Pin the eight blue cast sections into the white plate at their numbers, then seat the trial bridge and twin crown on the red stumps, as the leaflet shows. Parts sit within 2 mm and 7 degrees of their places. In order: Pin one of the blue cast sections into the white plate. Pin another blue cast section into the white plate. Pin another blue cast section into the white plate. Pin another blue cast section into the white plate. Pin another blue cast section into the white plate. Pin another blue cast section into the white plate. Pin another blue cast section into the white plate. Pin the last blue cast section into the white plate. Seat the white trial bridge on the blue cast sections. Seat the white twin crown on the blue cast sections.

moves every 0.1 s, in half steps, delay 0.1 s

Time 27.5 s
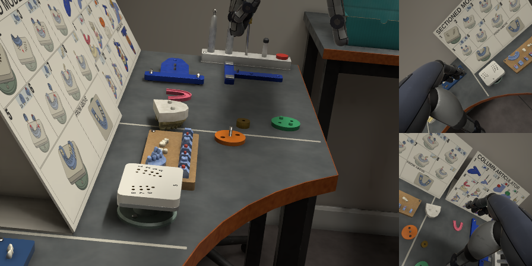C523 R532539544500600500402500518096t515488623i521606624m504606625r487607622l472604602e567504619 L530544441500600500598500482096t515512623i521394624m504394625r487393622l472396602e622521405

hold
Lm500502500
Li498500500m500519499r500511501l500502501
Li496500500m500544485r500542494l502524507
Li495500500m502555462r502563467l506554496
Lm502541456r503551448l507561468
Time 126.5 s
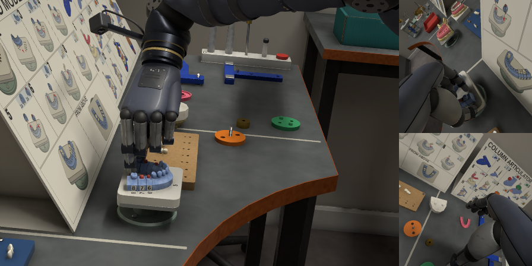C523 R532557544500600500402500518096t515488623i521606624m504606625r487607622l472604602e567522619 L486600463501600497518503598017t515476624i515432625m506457568r490459561l479460556e552526445

Lt500498500r500500502l500500502
Lm500499504r500500502l500500502
hold
Lr500501502
hold
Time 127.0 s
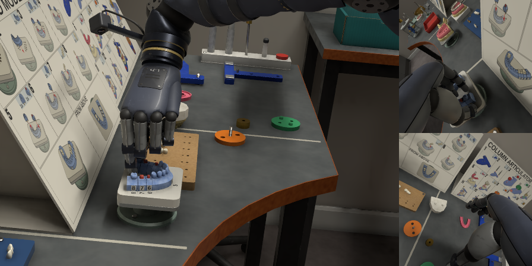C523 R532557544500600500402500518096t515488623i521606624m504606625r487607622l472604602e567522619 L486600463501600497518503598015t515474625i515432625m507457574r490459565l479461559e552526445

L500492500
L500478500
L502464501
L502458501
L500466500
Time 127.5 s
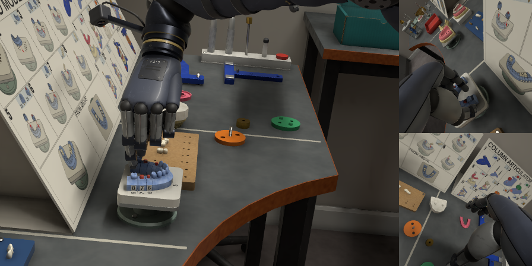C523 R532557544500600500402500518096t515488623i521606624m504606625r487607622l472604602e567522619 L486596463501600497518503598015t515474625i515432625m507457574r490460566l479461559e553524445

L500484500
hold
hold
Lt500501500i500498500
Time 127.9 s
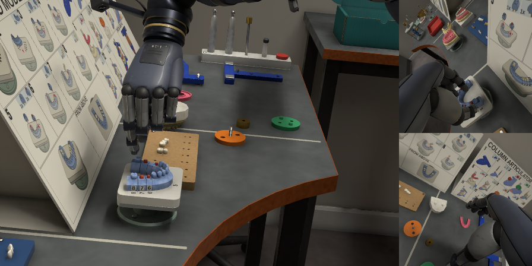C523 R532557544500600500402500518096t515488623i521606624m504606625r487607622l472604602e567522619 L486592463501600497518503598015t515474625i515432625m507457574r490460566l479461559e554522445

Lt499509502i499489502
Lt499522502i499476502
Lt500532499i500469499
Lt501529497i501475496
hold
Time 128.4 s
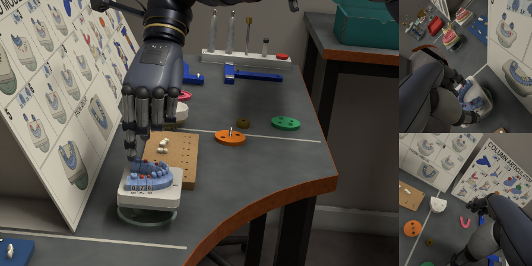C523 R532557544500600500402500518096t515488623i521606624m504606625r487607622l472604602e567522619 L486592463501600497518503598047t514494627i514408627m507457574r490460566l479461559e554522445

hold
hold
Li500497499
hold
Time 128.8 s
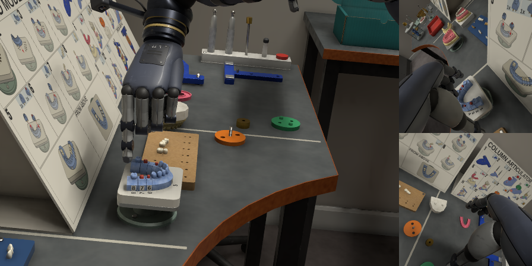C523 R532557544500600500402500518096t515488623i521606624m504606625r487607622l472604602e567522619 L486592463501600497518503598070t515512623i515397625m507457574r490460566l479461559e554522445

hold
hold
L502494520500512500500t500490501i500505501
L507488538500526500500t500484501i500511502e505494497
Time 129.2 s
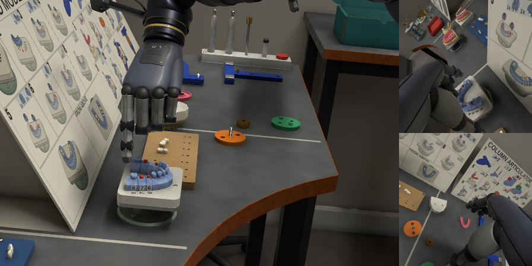C523 R532557544500600500402500518096t515488623i521606624m504606625r487607622l472604602e567522619 L486592463501600497518503598072t515512623i515394624m507457574r490460566l479461559e554522445

L511490554499538502500t500484497i500512501
L513496560499546502500t500488492i500513495
L513502560500552500500t501487483i500512490
L510502555500554500500i501513483
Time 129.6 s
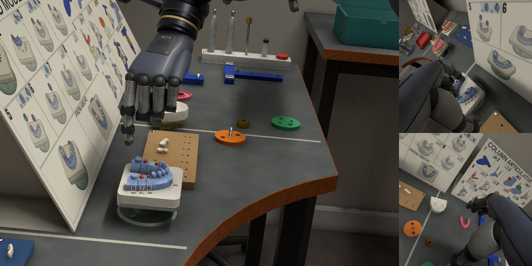C523 R532557544500600500402500518096t515488623i521606624m504606625r487607622l472604602e567521619 L488590473499600496542504591046t515493621i515409625m507457574r490460566l479461559e555520444

L509500551502554501500t500489490i501511487
L510500549502554501500t500489497i501510493
L510500547500554500500t501488499i501510498
L508500547500554500500t500496500i500501499
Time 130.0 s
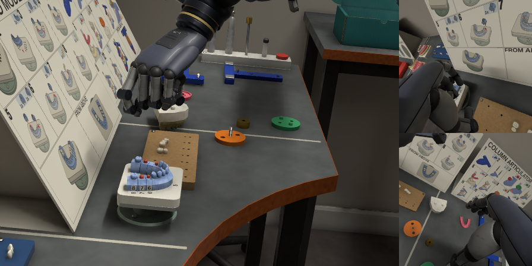C523 R532557544500600500402500518096t515488623i521606624m504606625r487607622l472604602e567521619 L490591484498600497574504567024t516480607i516425608m507457574r490460566l479461559e558520442

L508500547502554501500t500501499i500502499m500500498r500500498l500500499e509512478
L510500547502554501500t500501500i500505500m499500500r499500500l500500501e507516477
L510502547502554501500t500499500i500504501
L508506549502554501500t501497500i501504500m500500501r500500501l500500501
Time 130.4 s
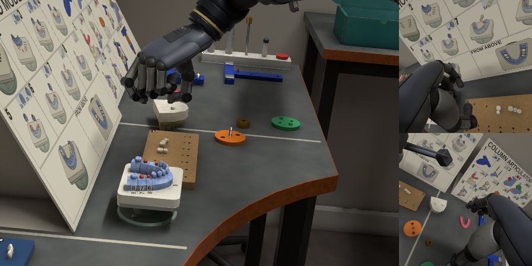C523 R532557544500600500402500518096t515488623i521606624m504606625r487607622l472604602e567522619 L492591494497600498594504533017t517476606i517431607m506457573r490460565l479461559e560521438

L508514549502554501500t500499500i500501500
L508524547502552501500t500498499i500503499m500500499r500500499l501500499
L508540536502552501500t500499500i500501500m500499500r500499500l501500500
L505552525502548501500i500502500
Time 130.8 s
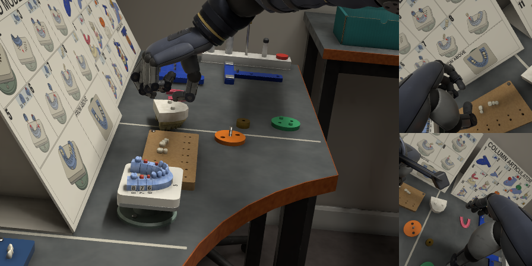C523 R532557544500600500402500518096t515488623i521606624m504606625r487607622l472604602e567521619 L493593505496600500600504494013t517473606i517434608m506457574r490460566l479461560e559524436

L503554511502538501500t501497499i501504499m500500498r500499498l500500498
L501548503500526500500t500499500i500501500m500500501r500501500l500501500
L500538500500514500500i500499500m500500501r500501501
L500526500l500500501
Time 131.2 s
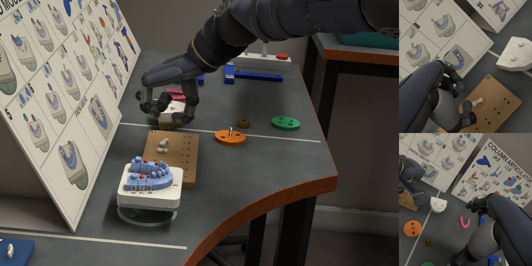C523 R532557544500600500402500518096t515488623i521606624m504606625r487607622l472604602e567521619 L494604508496600501594504465009t518471606i518437607m506456573r490459565l479461559e558530433

L500512500
hold
hold
L500516500
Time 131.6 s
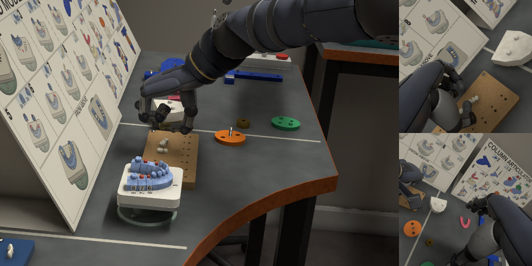C523 R532557544500600500402500518096t515488623i521606624m504606625r487607622l472604602e567521619 L494608508496600501593504463011t517471606i518435608m506456574r490460566l479461560e557532433

L500530500e491500510
L500532500e491500510
L500522500e494504505
L500516500e496508501
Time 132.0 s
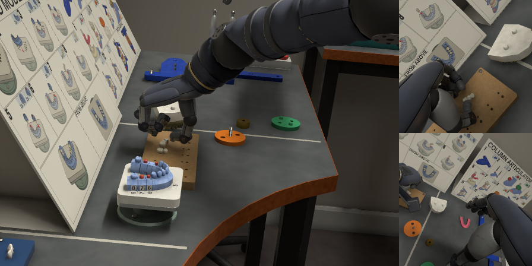C523 R532557544500600500402500518096t515488623i521606624m504606625r487607622l472604602e567521619 L494612508496600501593504463011t517471606i518435608m506456574r490460566l479461560e556532435

L500510500e497504501
L500504500
hold
hold
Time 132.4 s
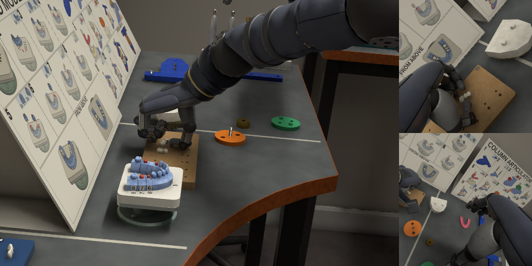C523 R532557544500600500402500518096t515488623i521606624m504606625r487607622l472604602e567522619 L494615508496600502593504464010t517471606i518435608m506456574r490460566l479461560e555533435

Lt500496501i500504500
L500502500
Li500505500
Lt501498500i501505500
Lt501498500i501505500
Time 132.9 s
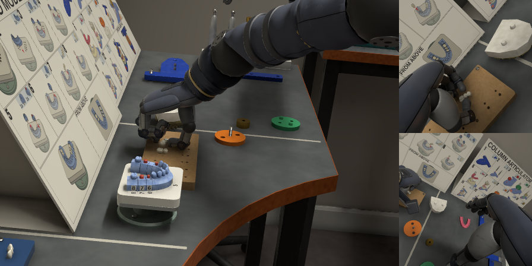C523 R532557544500600500402500518096t515488623i521606624m504606625r487607622l472604602e567522619 L494615508496600501593504464005t517468606i518438608m506456574r490460566l479461560e555533435

Li500505500
Lt500498500i500505500
Lt500497500i501505500
Lt500501500i500501500
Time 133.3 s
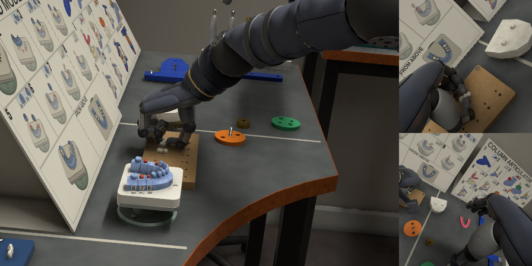C523 R532557544500600500402500518096t515488623i521606624m504606625r487607622l472604602e567522619 L494615508496600501593504464000t518466606i519444608m506456574r490460566l479461560e555533435

Lt500499499i500501499m500500499r500499499l500500499
Lt500498498i500502498m500500497r500500497l501500497
hold
Lt501497499i501503499m500500497r500500497
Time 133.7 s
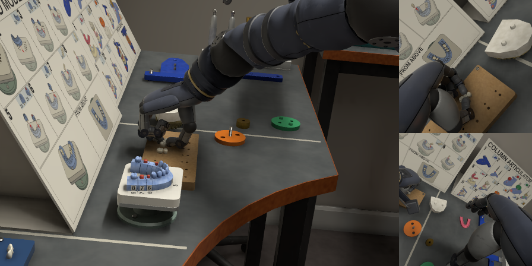C523 R532557544500600500402500518096t515488623i521606624m504606625r487607622l472604602e567522619 L494615508496600501593504464000t518465605i519445607m506456573r490460565l479461558e555533435

Lm500500497r500500497l500500498
L500502500m500500497r500500497l500500498
Li500504499m500500497r500500497l500500498
L500500500t500497499m500500497r500500497l500499498
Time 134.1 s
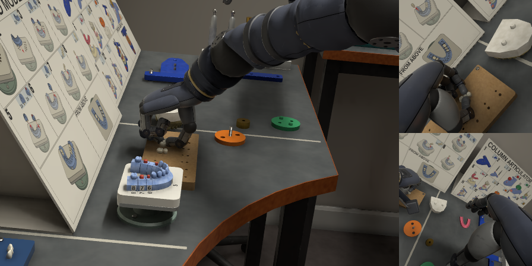C523 R532557544500600500402500518096t515488623i521606624m504606625r487607622l472604602e567522619 L494615508496600501593504464000t518465605i519446607m506456569r490460562l479461555e555533435

L500496500
L500488500m500500497r500499498l500499498
L500480500
L502468501
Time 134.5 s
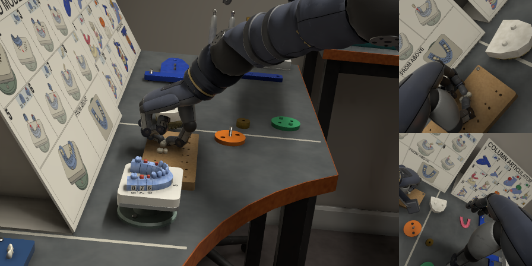C523 R532557544500600500402500518096t515488623i521606624m504606625r487607622l472604602e567522619 L494614508496600501593504464000t518465606i519446608m506456566r490460559l479460553e555532435

L500460500r499498499l500499500
L500460500
L500466500
L500478500
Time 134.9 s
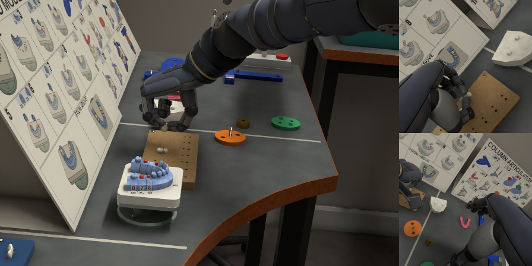C523 R532557544500600500402500518096t515488623i521606624m504606625r487607622l472604602e567522619 L494606508496600501593504463000t518465606i519446608m506456564r490458557l478459552e558529434

hold
hold
hold
L501480498502512501500
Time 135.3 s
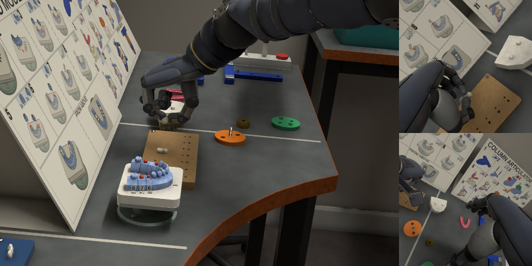C523 R532557544500600500402500518096t515488623i521606624m504606625r487607622l472604602e567522619 L494604508496600501593504464000t518465606i519446608m506456564r490458557l478459552e559527434

L500462492502526501500
L498458472501538503500
L499468458499548502500
L497482449501552503500
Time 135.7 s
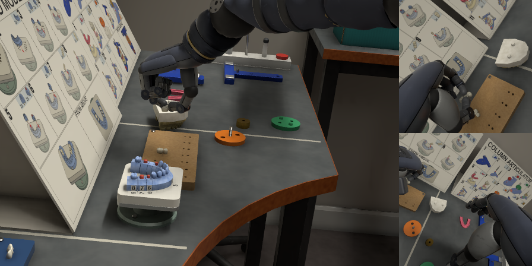C523 R532557544500600500402500518096t515488623i521606624m504606625r487607622l472604602e567522619 L494597505495600503583505445000t518465606i519446608m506456564r490458557l478459552e563528430

L495494448501554503500
L495502448502556501500
L496502453502556501500e503534484
L496500453503556503500e497520495
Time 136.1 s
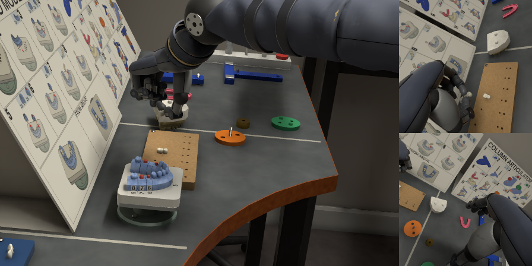C523 R532557544500600500402500518096t515488623i521606624m504606625r487607622l472604602e567522619 L493595494496600506556507417000t518465606i519446608m506456564r490458557l478459552e567539420

L497498455503554503500e489520501
L497500455502554501500e482512509
L496500453502556501500e476506518
L496500453504556501500e469504524
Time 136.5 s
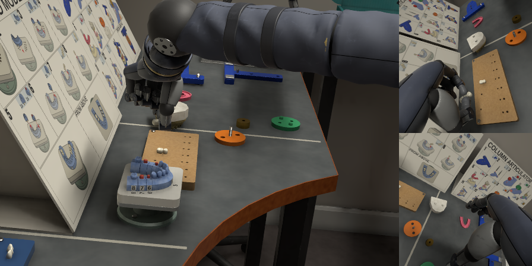C523 R532557544500600500402500518096t515488623i521606624m504606625r487607622l472604602e567521619 L492595484498600509519510402000t518465606i519446608m506456564r490458557l478459552e566542420

L497500451502554501500e462510528
L494500446502554501500
L495504442501552498500e458504541
L496506446501544498500e461492544
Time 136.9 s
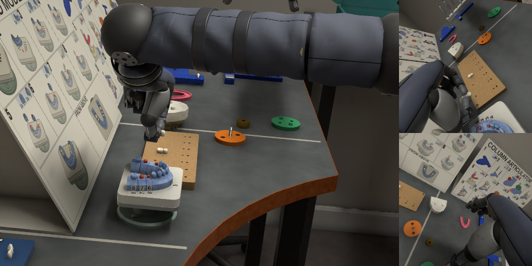C523 R532557544500600500402500518096t515488623i521606624m504606625r487607622l472604602e567521619 L492595473502599512480513403000t518465606i519446608m506456564r490458557l478459552e559544425

L496506453500534500500e467488540
L496510465498520499500e478492529
L499516477498508499500e490500513
L500518487e496502505
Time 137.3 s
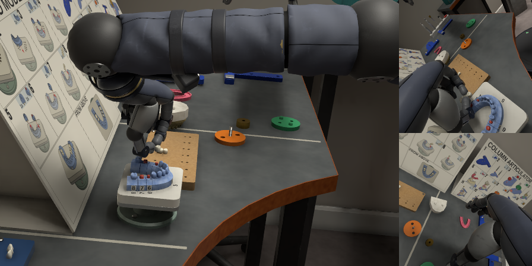C523 R532557544500600500402500518096t515488623i521606624m504606625r487607622l472604602e567521619 L491597464505599512460513409000t518465606i519446608m506456564r490458557l478459552e552543433

L500514494e496498505
L500508500
hold
hold
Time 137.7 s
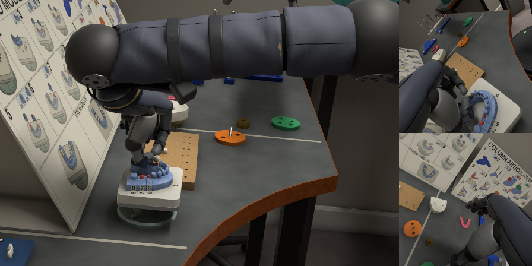C523 R532557544500600500402500518096t515488623i521606624m504606625r487607622l472604602e567522619 L491600463505599512460513409000t518465606i519446608m506456564r490458557l478459552e552543434

hold
L500500500500502500500
L500502500502504501500
L500502500e494496506
L500502500
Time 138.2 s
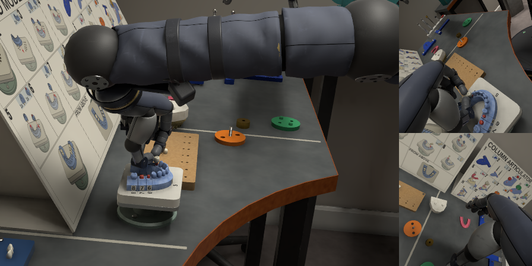C523 R532557544500600500402500518096t515488623i521606624m504606625r487607622l472604602e567522619 L491600463505599513459514410000t518465606i519446608m506456564r490458557l478459552e551543434

hold
L501502498
L501502498
L502502501
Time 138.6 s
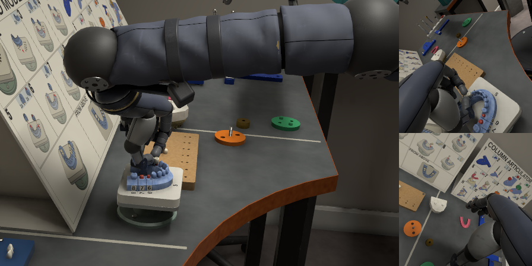C523 R532557544500600500402500518096t515488623i521606624m504606625r487607622l472604602e567521619 L491600462505599513458514410000t518465606i519446608m506456564r490458557l478459552e551543435

hold
hold
L499502502
hold
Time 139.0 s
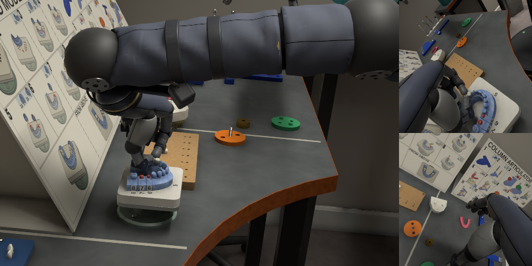C523 R532557544500600500402500518096t515488623i521606624m504606625r487607622l472604602e567521619 L491601463505599513458513410000t518465606i519446608m506456564r490458557l478459552e551543435

L500502500
L500502500t500497500i501504497m500499500
L500502500
L500502500
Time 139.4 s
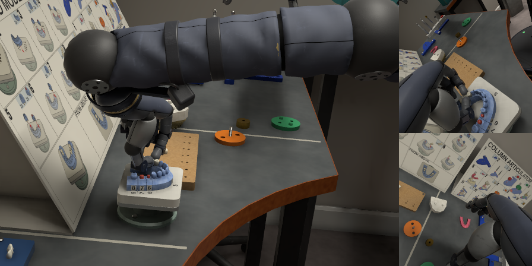C523 R532557544500600500402500518096t515488623i521606624m504606625r487607622l472604602e567521619 L491601463505599513458514410000t518465606i519446608m506456564r490458557l478459552e551543435

hold
hold
Lt500499500i500502499
L500502500t500501500i500501500
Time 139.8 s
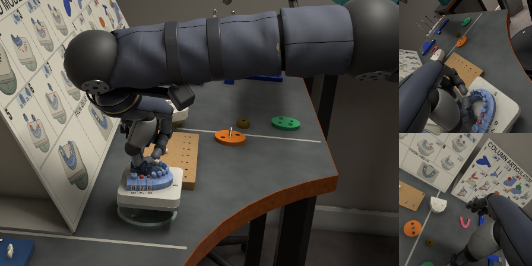C523 R532557544500600500402500518096t515488623i521606624m504606625r487607622l472604602e567521619 L491601463505599513458513410000t518465606i519446608m506455564r490458557l478459552e551543435

Lt500502500i500499500
Lt500503500i500497500
Lt500504501i500496500
Lt500508501i499490500m500501502r500500502l500500502
Lt500509501m500501505r500500503l501502503
Lm500501507r500500504l500501503
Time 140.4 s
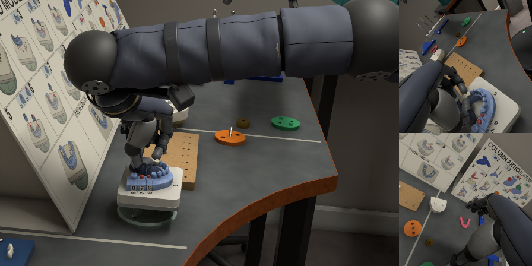C523 R532557544500600500402500518096t515488623i521606624m504606625r487607622l472604602e567521619 L491601463505599513458513410006t518469606i519441608m507455565r490458558l478459553e551543435

Lt500501500m500500506r500500503l501502503
Lm500500504l501502503
Lt500499500m500500503r500500502l501501503
Lr500500502
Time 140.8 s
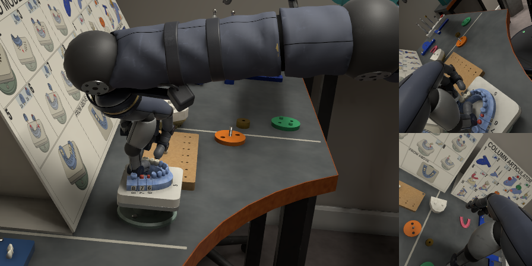C523 R532557544500600500402500518096t515488623i521606624m504606625r487607622l472604602e567521619 L491601463505599513458513410013t518473606i518435608m506456572r490458562l479461557e551543435

Lt500499501
Lr500501501l500500501
Lt500499500r500501501
hold
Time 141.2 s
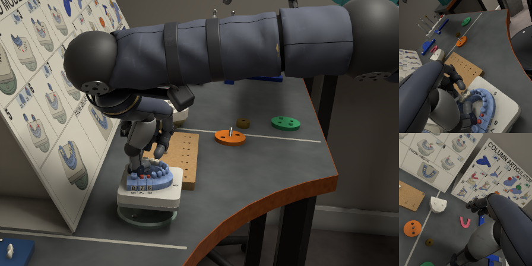C523 R532557544500600500402500518096t515488623i521606624m504606625r487607622l472604602e567521619 L491601463505599513458513410012t518472607i518435608m506456574r490458564l479461559e551543435

L501486504r500501501
L502464513498498499500t500499500
L502460540498494499500r500501501
L505478579496488501500
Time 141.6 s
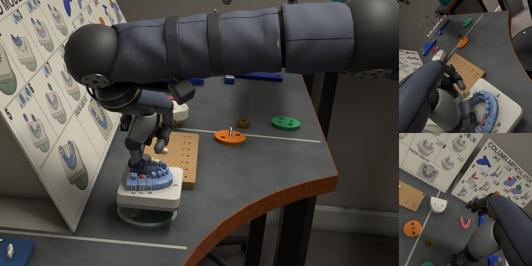C523 R532557544500600500402500518096t515488623i521606624m504606625r487607622l472604602e567521619 L491598464505599512459513410011t518472607i518435608m507456574r490460565l479461559e551542435

L506496607493484502500
L506500615493482502500
L505508611493482502500
L506524602493482502500e490502513
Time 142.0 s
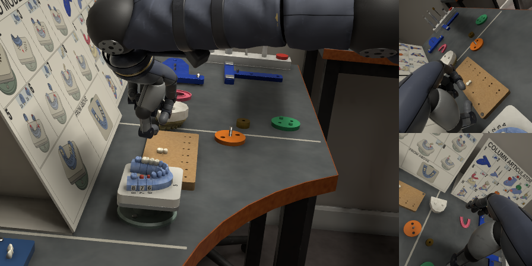C523 R532557544500600500402500518096t515488623i521606624m504606625r487607622l472604602e567521619 L492596483503600508468509406010t518471607i518435608m506456574r490460566l479461559e552536436

L505538579495484503500e487514508
L502548547497490501500
L502546521500494500500
L502536507
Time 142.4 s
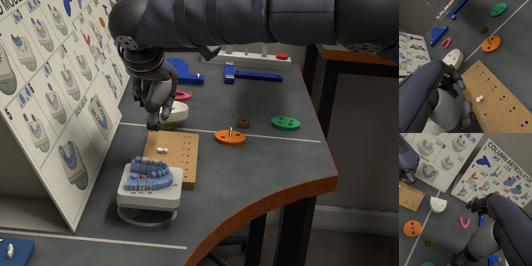C523 R532557544500600500402500518096t515488623i521606624m504606625r487607622l472604602e567521619 L493603500502600504478504402010t518471607i518435608m506456574r490460566l479461559e550537439

L502520501
L500508500
hold
hold
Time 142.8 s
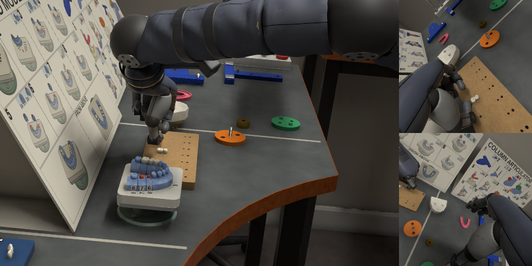C523 R532557544500600500402500518096t515488623i521606624m504606625r487607622l472604602e567521619 L493608501502600504480505402010t518471607i518435608m506456574r490460566l479461559e549539439

hold
L500516500499502502500
L500530500
L500530500
L500522500
